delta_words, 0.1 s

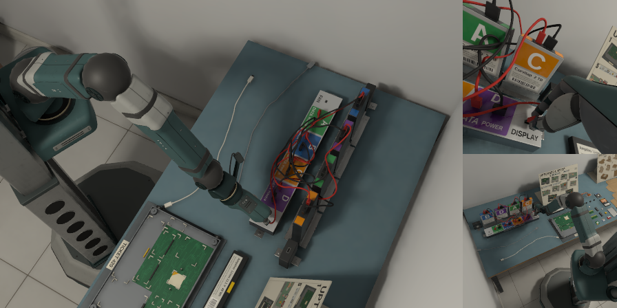R -11 1368 495, 20 97 13, 72 -6 -69, 0, tips 10 34 126, 17 51 125, 6 44 66. Base. Camera 1431, -7 89 45, 100 7 0

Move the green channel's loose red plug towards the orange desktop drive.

R left 2 down 1 near 2 tipaway 4 cw 4 tipright 1t505515496i501490497m500500500 B500500500
